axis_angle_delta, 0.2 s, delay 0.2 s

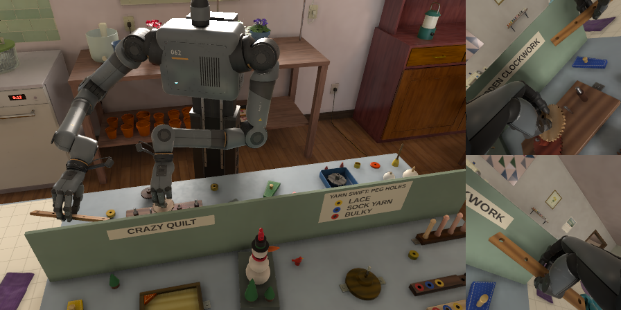R 591 -279 149, 51 3 -86, 86 8 51, 19, tips 17 29 123, 25 65 124, 6 65 125, -14 43 56. L 422 -57 95, -1 4 -100, -98 -20 0, 9, tips 17 -35 124, 25 -60 124, 6 -60 125, -14 -43 56. Base. Camera 1196 339 913, -79 -15 -60, -20 98 1

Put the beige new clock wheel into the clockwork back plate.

right position: 0.0 0.0 0.0; gripper: 0.5; thumb: 0.3 2.1 -0.7; index: -0.1 -1.2 -0.4; middle: 0.0 -1.1 -0.5; ring: 0.0 0.0 0.0
left position: 0.1 0.0 -2.4; rotation: 0.02 0.01 -1.00 0.5; gripper: 0.0; thumb: 0.2 -1.4 -0.5; index: -0.1 0.8 -0.3; middle: 0.0 0.6 -0.2; ring: 0.0 0.0 0.0
base: 0.0 0.0 0.0
